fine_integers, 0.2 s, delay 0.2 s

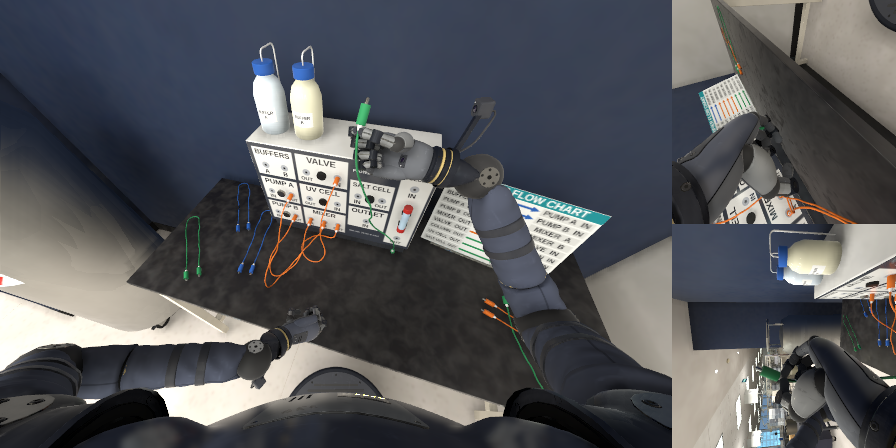R 443 -27 587, -33 80 50, 75 54 -38, 0, tips 16 36 107, 19 51 108, 7 45 64, -10 43 57, -22 41 52. L 342 86 74, 84 5 -54, 10 96 25, 21, tips 17 -22 107, 17 -72 108, 6 -43 74, -10 -40 66, -21 -39 59. Base. Head 0 52. Camera 126 0 763, 62 0 -78, 0 -100 0
44339,-2655,58668,-7827,-7340,-6538,0,1623,3621,10691,1908,5147,10823,664,4486,6389,-986,4291,5664,-2169,4124,5152,34165,8596,7405,2557,21304,2105,2084,1704,-2179,10670,1656,-7201,10802,646,-4325,7411,-971,-4015,6604,-2108,-3913,5922,0,0,0,-2,8990

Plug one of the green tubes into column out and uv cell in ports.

44357,-2248,59247,-7828,-7338,-6551,0,1759,4180,10421,1982,4749,10600,662,4502,6397,-988,4196,5733,-2130,4121,5170,34173,8614,7416,2566,21297,2105,2104,1704,-2116,10671,1698,-7271,10784,644,-4326,7421,-976,-4007,6603,-2168,-3887,5927,7,-1,-3,-8,8989
